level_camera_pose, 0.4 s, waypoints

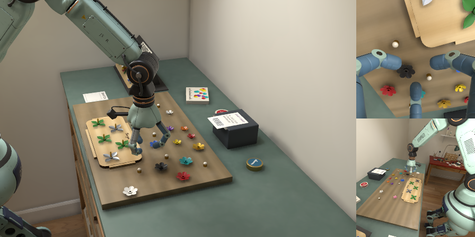R -91 679 1031, -1 100 1, 46 0 89, 44, tips 0 -30 132, 26 15 132, -26 15 132. Base. Camera 761, 0 49 87, 100 -1 0
R477670508499600501546500589044t500500500i500500500m500500500 B500500500

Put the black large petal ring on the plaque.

R491675504500600501557499582044
